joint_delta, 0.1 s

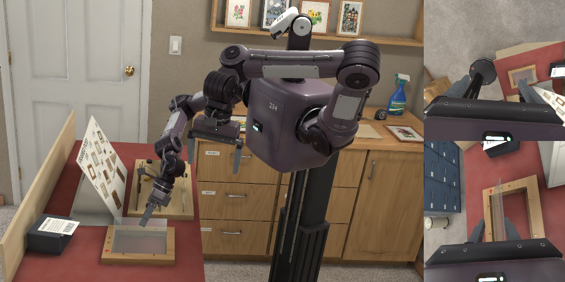R joints 38 51 -67 114 -39 -50 143, 486 -122 112, 54 16 -83, -38 -83 -41, 42. L joints 160 30 -136 111 -70 52 -160, 424 182 469, 0 0 -100, 70 -71 0, 110. Torso joints 874. Base. Camera 985 1108 1020, -47 -78 -41, -88 47 9

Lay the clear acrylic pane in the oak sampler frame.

R486530490507542516472500
